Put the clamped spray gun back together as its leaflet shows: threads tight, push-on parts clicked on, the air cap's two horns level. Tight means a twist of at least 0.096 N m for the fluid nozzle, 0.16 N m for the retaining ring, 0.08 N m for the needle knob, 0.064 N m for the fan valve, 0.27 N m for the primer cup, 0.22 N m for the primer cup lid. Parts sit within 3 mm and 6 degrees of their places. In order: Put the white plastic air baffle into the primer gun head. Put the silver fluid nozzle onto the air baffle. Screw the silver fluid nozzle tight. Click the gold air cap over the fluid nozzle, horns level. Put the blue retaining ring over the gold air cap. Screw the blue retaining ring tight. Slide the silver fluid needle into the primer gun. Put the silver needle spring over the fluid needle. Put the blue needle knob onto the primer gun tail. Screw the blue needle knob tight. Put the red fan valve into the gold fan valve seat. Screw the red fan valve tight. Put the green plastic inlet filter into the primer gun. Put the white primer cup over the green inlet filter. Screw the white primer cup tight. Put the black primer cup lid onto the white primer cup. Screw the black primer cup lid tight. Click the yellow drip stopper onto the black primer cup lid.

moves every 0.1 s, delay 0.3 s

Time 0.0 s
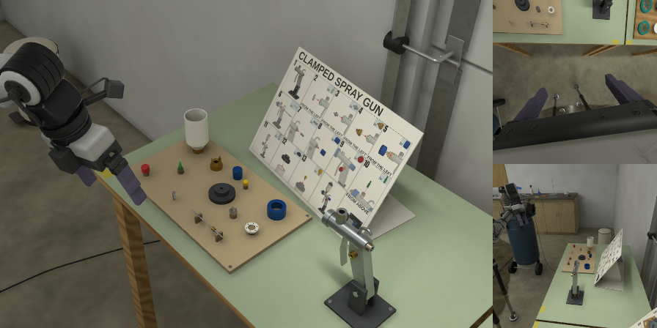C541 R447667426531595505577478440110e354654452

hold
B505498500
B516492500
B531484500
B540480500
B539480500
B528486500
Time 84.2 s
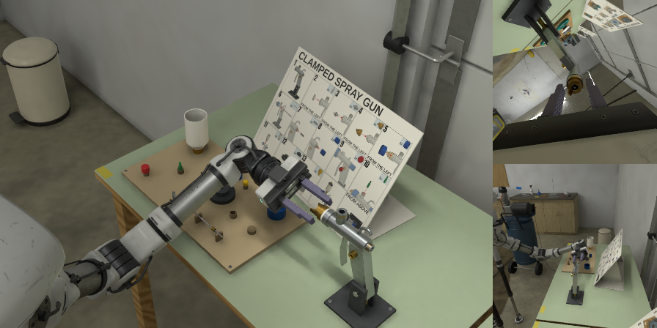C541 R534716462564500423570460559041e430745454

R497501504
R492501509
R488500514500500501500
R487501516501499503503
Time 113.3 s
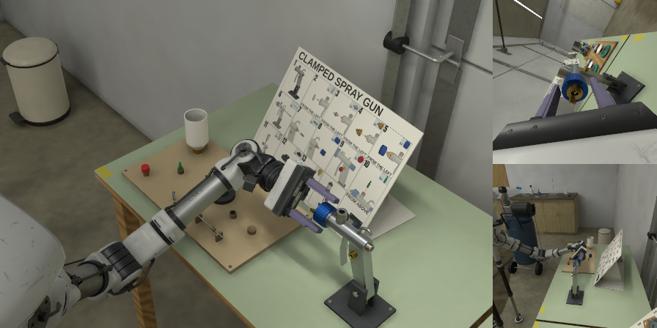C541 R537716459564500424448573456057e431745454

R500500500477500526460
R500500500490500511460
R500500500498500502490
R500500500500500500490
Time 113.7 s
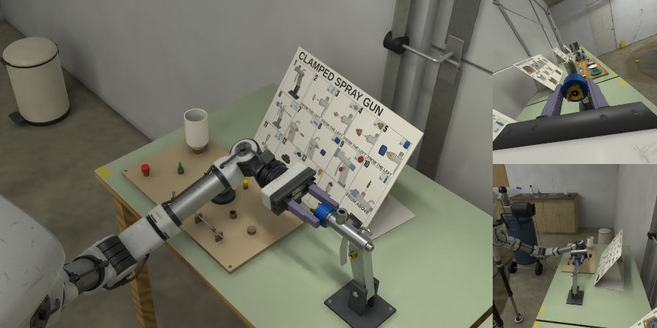C541 R537716459564500423424507436044e428743456

R500500500500500500490
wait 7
R500500500514500483500
R500500500529500467500
R500500500537500458500e505504495
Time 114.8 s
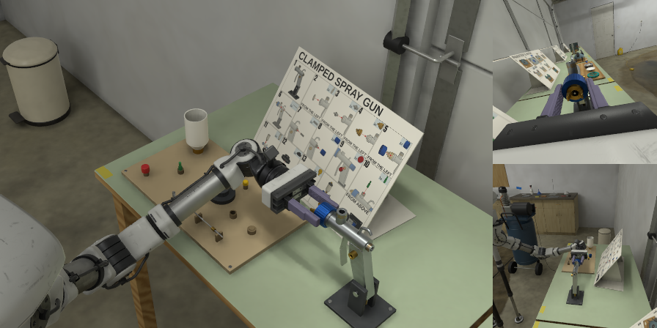C541 R537716459564500423423501436043e428743456

R500500500537500457500
R500500500537500457500
R500500500537500457500
R500500500537500457500e505503496
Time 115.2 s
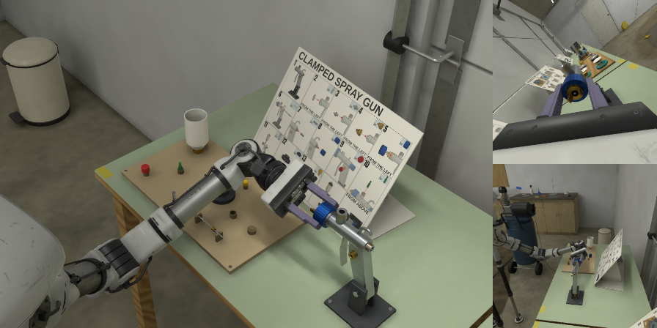C541 R537716459564500423436555446043e429744455

R500500500537500457500
R500500500537500457500
R500500500537499457500
R500500500538499457500
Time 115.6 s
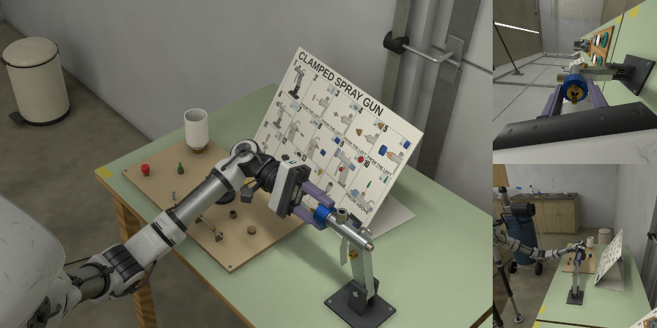C541 R537716459564500423484598486043e432746453

R500500500538500457500e503502497
R500500500537500457500
R500500500537499457500
R500500500537499457500
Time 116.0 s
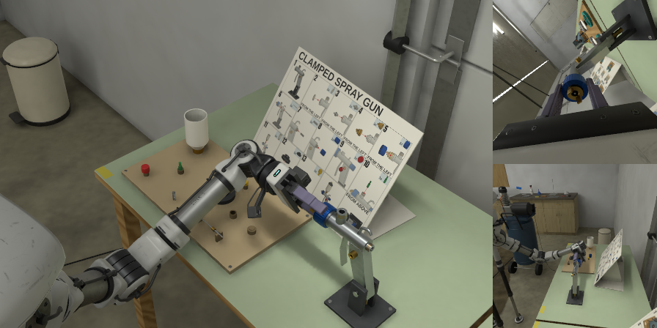C541 R537716459564500423542584535043e434748450

R500500500538499457500e503501497
R500500500537499457500
R499500500537499457500
R499500500537499457500
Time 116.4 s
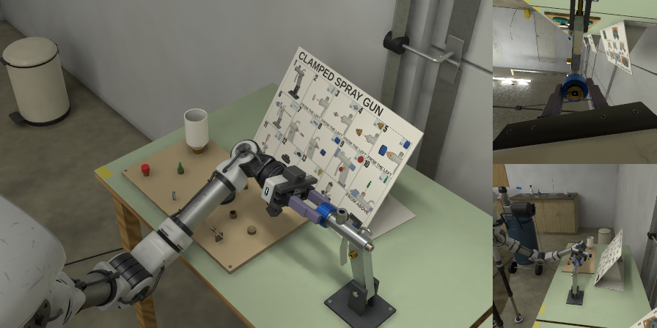C541 R537716459564500423575521562043e436749449

R499500500537499457500
R499500500537499457500e501503498
R500500500499500502500
hold
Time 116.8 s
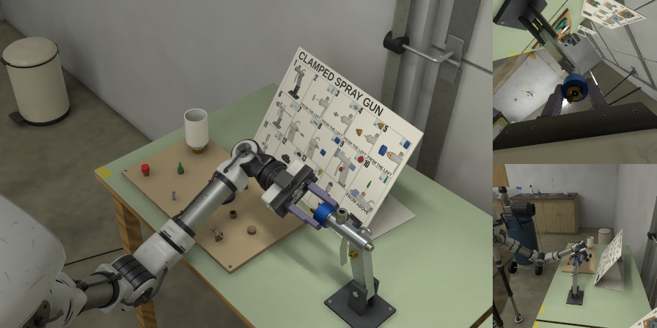C541 R537716459564500423565446554043e438749448

hold
hold
hold
R500500500510500488500
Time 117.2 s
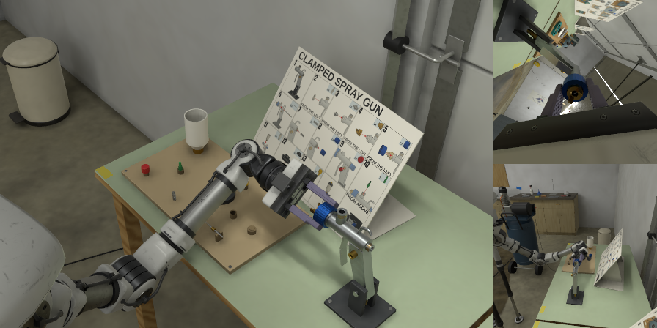C541 R537716459564500423561440551043e438749448

R500500500519500477500
R500500500517500480500
R500500500508500491500
hold
hold
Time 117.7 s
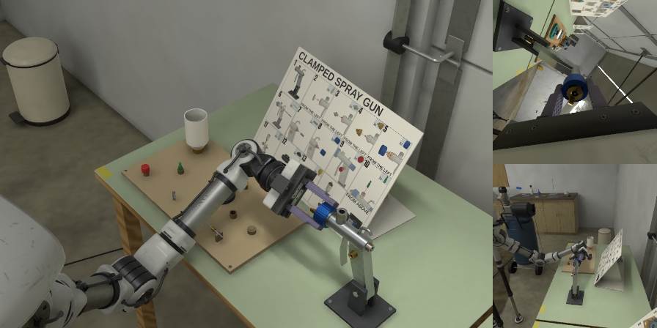C541 R537716459564500423552426543043e439749447

R499500500501500499516
hold
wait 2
R500500500
hold
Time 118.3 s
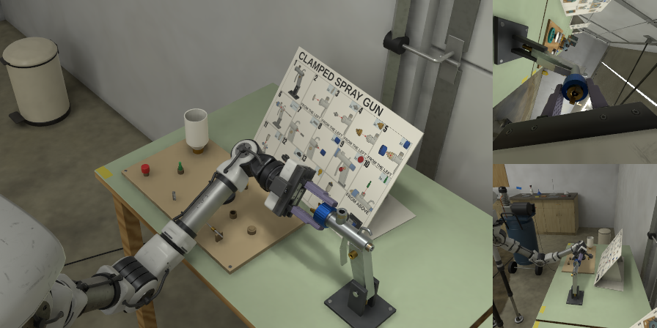C541 R537716459564500423546420538043e439749447

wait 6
R496500505
R491500510
R486500517501500501500
R483501521503498503500
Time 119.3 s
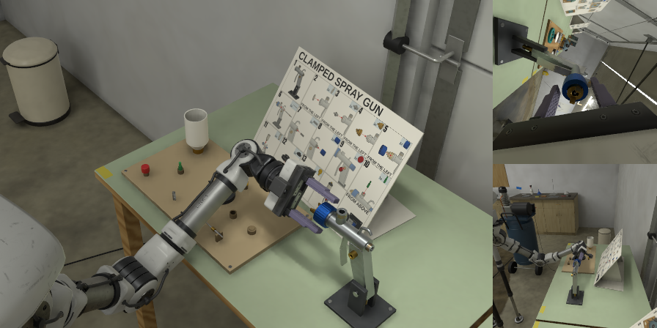C541 R537716459564500423545419537059e439749447

R481504525511494509500
R481508527519489517496
R481510529529485524500
R479513531535482529491
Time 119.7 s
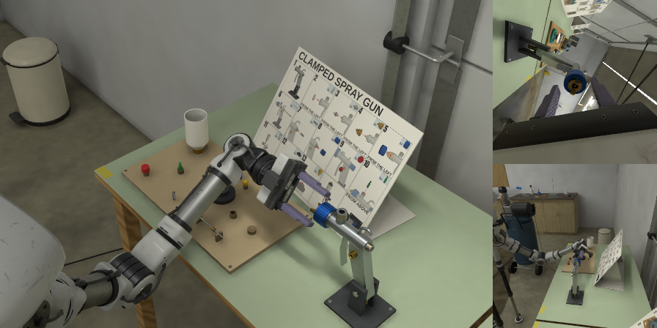C541 R533716465565503424546419536059e437748449

R477514533538480532500
R475513535539479533490e479470525
R473512539539480533500e470456532
R469513542538482532487e465448533
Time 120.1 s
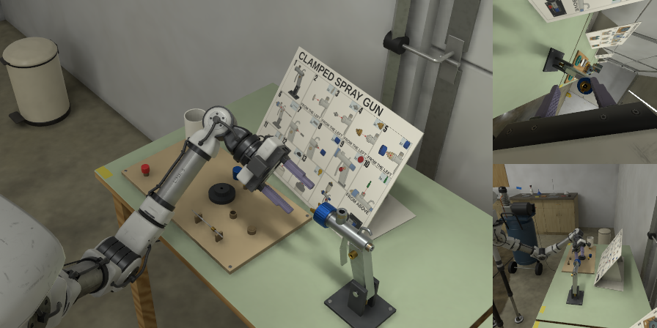C541 R525720476570546446564426519052e429743456

R466516543533486528500e466451527
R467516540526490522492e471463517
R471516534515494512500e475481508
R477515527507498503500e478500500
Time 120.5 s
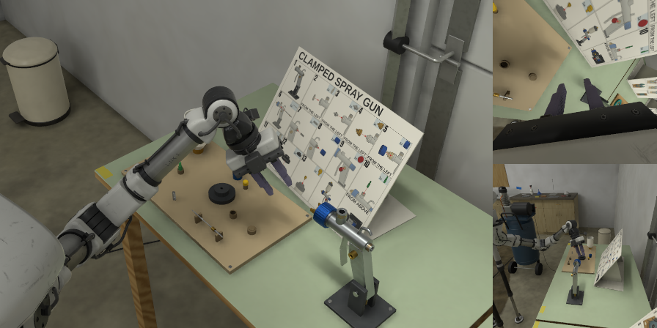C541 R514726492547588501588453507029e418727468

R485511518500501497500
R492507510497501495500
R497502504497501496500
hold
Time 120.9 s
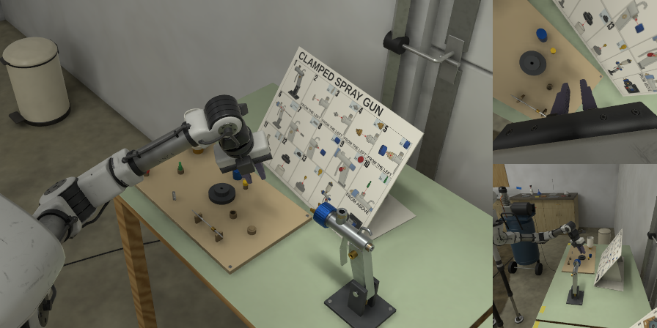C541 R503732506528592527595470506021e408718472

hold
hold
B498498500
B490492500
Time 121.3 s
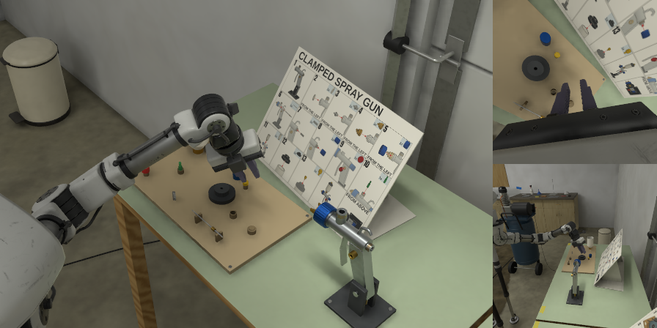C541 R501734508532592524594465506021e405721471

B479484500
B468475500
B460468499
B453462499
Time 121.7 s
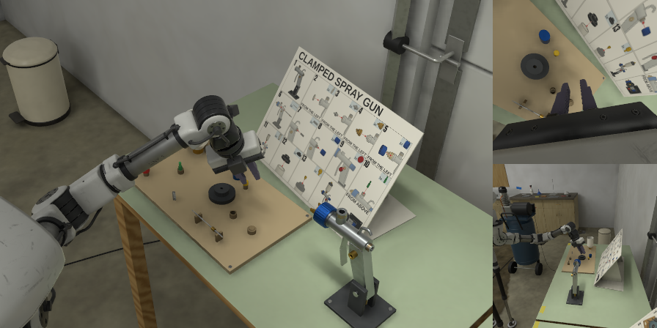C541 R501734506532592524594465506021e405721469

B450459499
B449459500
B452461500
B456466500
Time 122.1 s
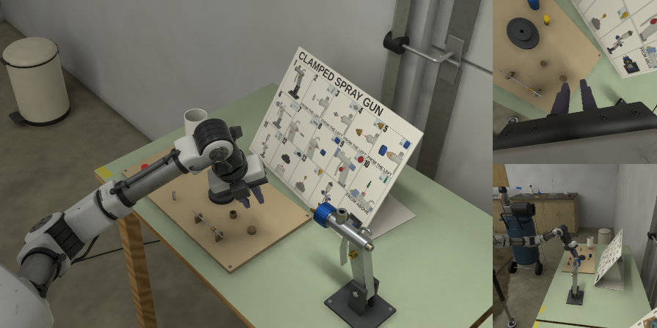C541 R503734485532592524594465505021e407721451

B464472500
B474479500
B485488500
R500502501
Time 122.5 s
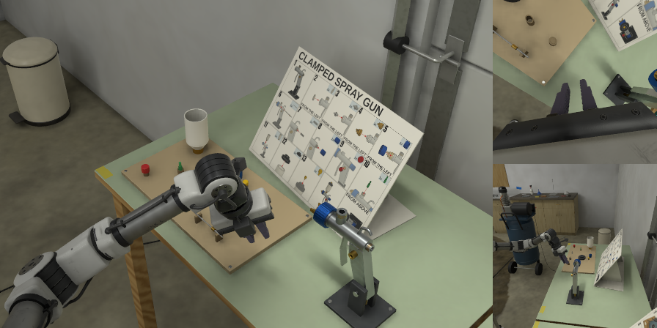C541 R505734460532591524594465505021e408721426

hold
hold
hold
hold
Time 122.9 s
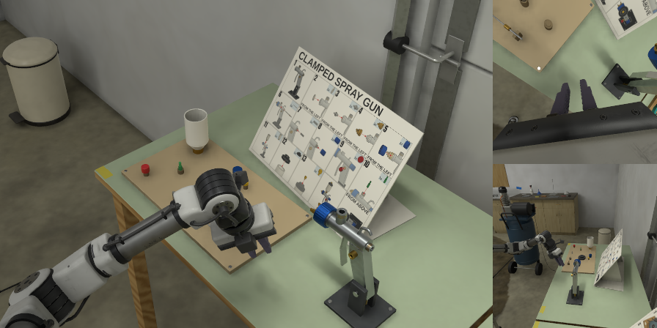C541 R505734453532591524594465505021e409721416

hold
hold
R497501503501498500500
R493502508501494500500
R485505515502488500500
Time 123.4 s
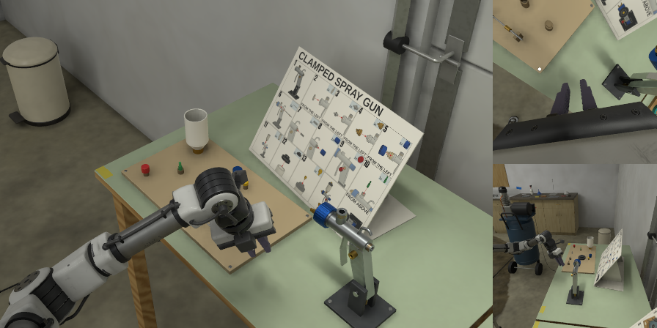C541 R505734453533591524594465505021e409721416

R479508522502481500500
R472512529503474500500
R468516534503468501500
R468519535502468502500
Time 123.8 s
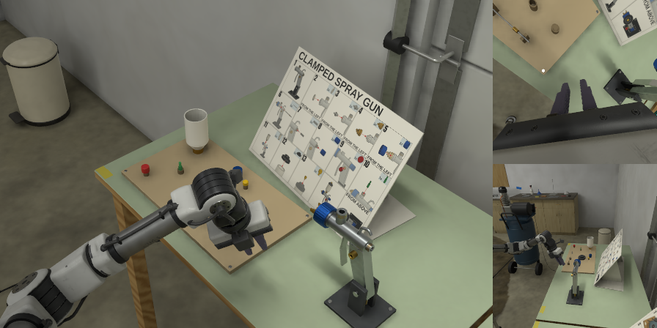C541 R502735456530591528593465512021e408722416

R472520531502472502500
R480520525501481502500
R487520518501488502500
R495517512
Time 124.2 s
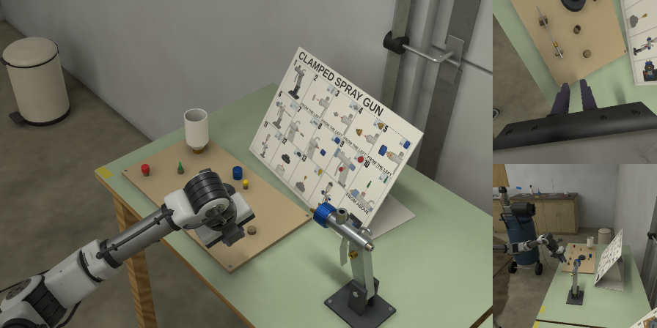C541 R491740469516590540581465546021e405725415

R499513507
R501507505
R500504502500500500500
hold
